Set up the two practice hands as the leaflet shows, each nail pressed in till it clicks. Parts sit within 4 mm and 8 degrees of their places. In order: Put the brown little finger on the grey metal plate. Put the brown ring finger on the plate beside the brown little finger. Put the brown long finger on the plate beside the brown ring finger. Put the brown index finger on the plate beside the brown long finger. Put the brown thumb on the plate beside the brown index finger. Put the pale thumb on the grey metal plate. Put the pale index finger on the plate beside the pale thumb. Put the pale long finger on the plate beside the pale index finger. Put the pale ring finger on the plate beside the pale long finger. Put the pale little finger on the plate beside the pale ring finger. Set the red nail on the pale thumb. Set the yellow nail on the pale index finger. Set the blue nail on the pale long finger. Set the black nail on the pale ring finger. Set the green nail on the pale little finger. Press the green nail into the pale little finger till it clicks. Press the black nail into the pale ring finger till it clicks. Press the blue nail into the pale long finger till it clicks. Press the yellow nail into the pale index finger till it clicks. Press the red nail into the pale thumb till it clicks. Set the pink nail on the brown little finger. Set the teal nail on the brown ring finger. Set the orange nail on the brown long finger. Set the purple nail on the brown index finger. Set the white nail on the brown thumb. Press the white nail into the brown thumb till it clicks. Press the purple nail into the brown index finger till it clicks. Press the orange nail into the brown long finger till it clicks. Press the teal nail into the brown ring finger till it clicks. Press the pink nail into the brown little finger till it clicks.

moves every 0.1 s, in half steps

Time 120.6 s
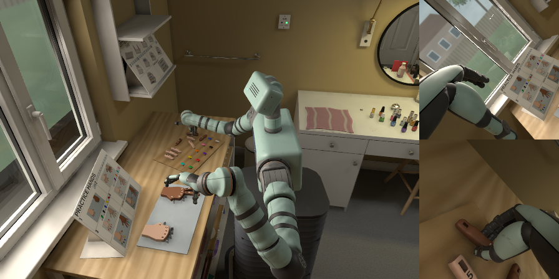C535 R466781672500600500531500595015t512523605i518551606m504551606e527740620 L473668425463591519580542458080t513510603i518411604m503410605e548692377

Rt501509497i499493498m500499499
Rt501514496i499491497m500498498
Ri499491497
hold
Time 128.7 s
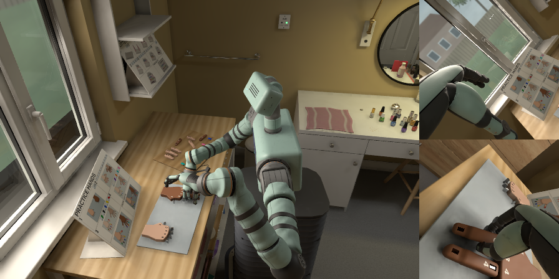C535 R467780529500600499461499408005t513530604i518545605m504549605e522748605 L473669425463591520580542458080t513510603i518411604m503410605e548692377

hold
hold
R501490501
R504484501
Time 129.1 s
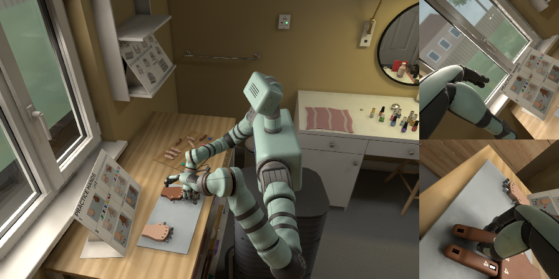C535 R467780529500600499461500408004t512530604i518545605m504548605e522748605 L473669425463591520580542458080t513510603i518411604m503410605e548692377

R505482497503500500500
R507482493
R507486493506500500500
R505492491508500499500
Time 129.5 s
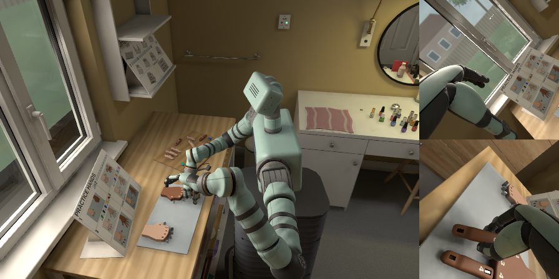C535 R468777528500600502461502408003t512531604i518545605m504548605e520747605 L473669425463591520580542458080t513510603i518411604m503410605e548692377

R505494488508500499500
R505496488508500499500
R503496487508500499500t502503499i499497499
R505498488507500498500
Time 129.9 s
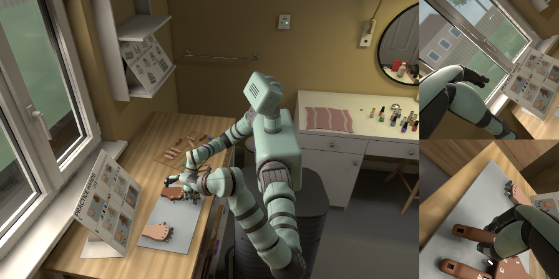C535 R468776525501600509461509409003t512531604i518545605m504548605e516746602 L473669425463591520580542458080t513510603i518411604m503410605e548692377

R504498490507500498500
R504496490508500499500
R505498488508500499500
R505498488507500501500
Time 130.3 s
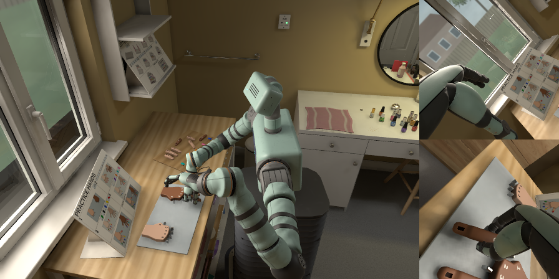C535 R469776523502599516461515409004t513531604i518545605m504548605e513745598 L473669425463591519580542458080t513510603i518411604m503410605e548692377

R504498490507500501500
R502502491507500498500
R502506494504500498500
R503506497
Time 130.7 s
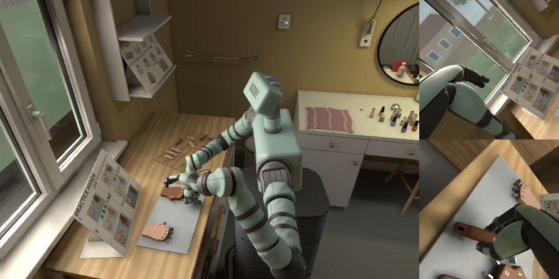C535 R469778521502598520461520410004t513531604i518545605m504548605e511745595 L473669425463591520580542458080t513510603i518411604m503410605e548692377

R503504500
hold
hold
hold
R500502503
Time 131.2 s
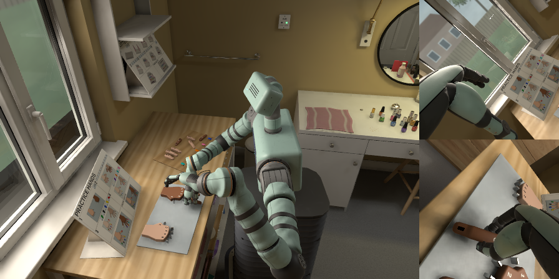C535 R469778520502598520461520410004t513531604i518545605m504548605e511745595 L473669425463591520580542458080t513510603i518411604m503410605e548692377

R497506503
R497506503
R500504503
hold
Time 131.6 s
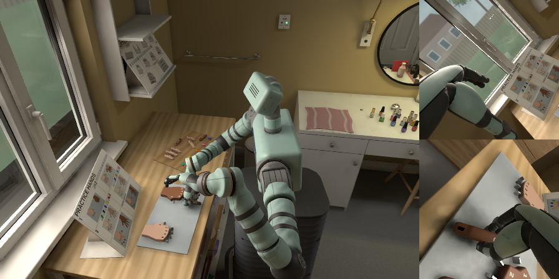C535 R469780521502598520461519410004t513531604i518545605m504548605e512746595 L473669425463591520580542458080t513510603i518411604m503410605e548692377

Rt499503499
hold
hold
Rt501501500i500498500
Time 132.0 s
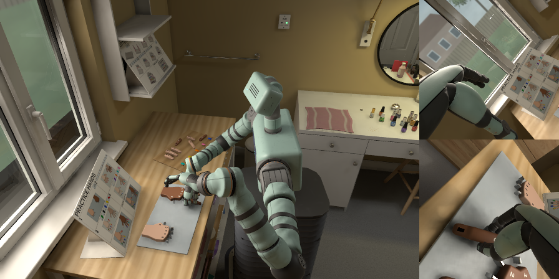C535 R469780521502598520461519410003t512531604i518545605m504548605e512746595 L473669425463591520580542458080t513510603i518411604m503410605e548692377

Rt501500500i500499500
Rt501499500i500501500m500501500
Rt501499500i500501499m500502500
Rt500498500i500502500m500503500
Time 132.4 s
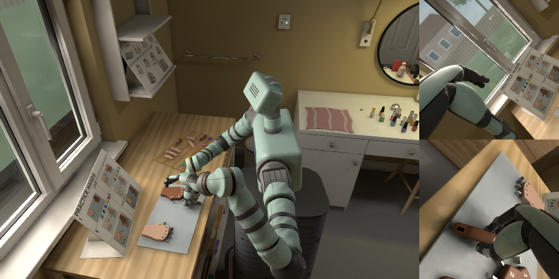C535 R469780521502598520461519410006t513529604i518546605m504549605e512746595 L473669425463591520580542458080t513510603i518411604m503410605e548692377

Rt500497500i500503500m500504500
Rt500491500i500512500m500509500
Rt500489500i500513500m500510500
Rt500490500i500512500
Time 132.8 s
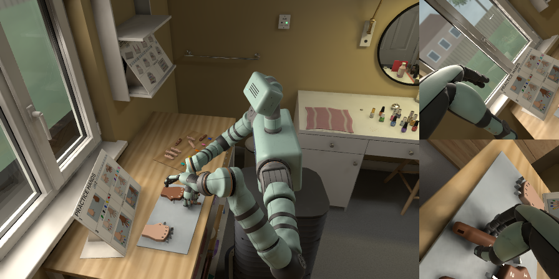C535 R469780521502598520461519410022t513521604i518555605m504558605e512746595 L473669425463591520580542458080t513510603i518411604m503410605e548692377

Rt500495500i500510500
Ri500509500
hold
Ri500506501
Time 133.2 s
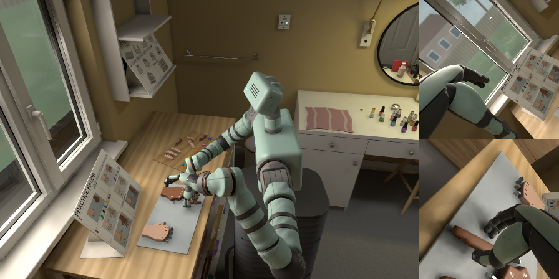C535 R469780521502598520461519410032t513516604i518562604m504561605e512746595 L473669425463591520580542458080t513510603i518411604m503410605e548692377

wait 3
Ri500505501
hold
hold
R502498504496494502500i501505501
R503496505492486501500
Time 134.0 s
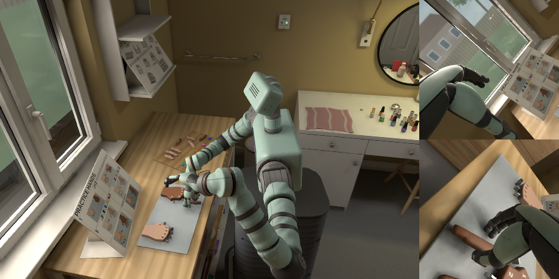C535 R469780521501598518464517408034t513516604i518565606m504561605e512746596 L473669425463591520580542458080t513510603i518411604m503410605e548692377

R504496504489482501500i501503501
R504496504486478501500i500498500e515504510
R504498504484476500500i499496500
R504500504484478500500i499496499
